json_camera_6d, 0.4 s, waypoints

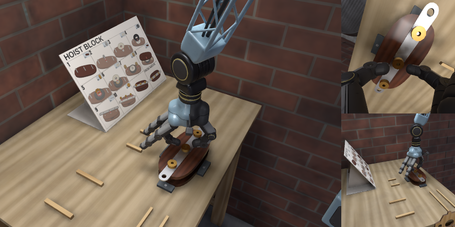R 47 95 863, -2 77 63, -100 -7 6, 33, tips 0 -30 158, 30 125 157, 0 27 159, -30 124 157. Camera 688, 2 -78 -63
{"arm": {"position": [0.047, 0.095, 0.863], "rotation": [-0.090, 0.628, -0.773, -0.996, -0.074, 0.055], "gripper": 0.033, "thumb": [0.000, -0.030, 0.158], "index": [0.030, 0.125, 0.157], "middle": [0.000, 0.027, 0.159], "ring": [-0.030, 0.124, 0.157]}}

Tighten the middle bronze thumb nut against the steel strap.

{"arm": {"position": [0.047, 0.110, 0.876], "rotation": [0.057, 0.631, -0.774, -0.998, 0.024, -0.053], "gripper": 0.033, "thumb": [0.000, -0.030, 0.157], "index": [0.030, 0.125, 0.157], "middle": [0.000, 0.027, 0.159], "ring": [-0.030, 0.124, 0.157]}}
